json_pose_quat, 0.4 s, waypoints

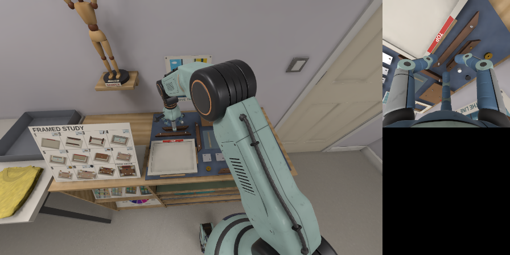R 532 265 123, -1 0 -100, 99 13 -1, 40, tips 0 -28 147, 24 14 146, -24 14 146. Base. Camera 44 205 737, 60 -4 -80, -7 -100 0
{"arm": {"position": [0.532, 0.265, 0.123], "rotation": [0.003, -0.659, -0.752, 0.005], "gripper": 0.040, "thumb": [0.000, -0.028, 0.147], "index": [0.024, 0.014, 0.146], "middle": [-0.024, 0.014, 0.146]}, "base": [0.000, 0.000, 0.000]}

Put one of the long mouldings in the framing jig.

{"arm": {"position": [0.552, 0.280, 0.075], "rotation": [0.003, -0.708, -0.706, 0.003], "gripper": 0.041, "thumb": [0.000, -0.027, 0.147], "index": [0.024, 0.013, 0.146], "middle": [-0.025, 0.014, 0.147]}}
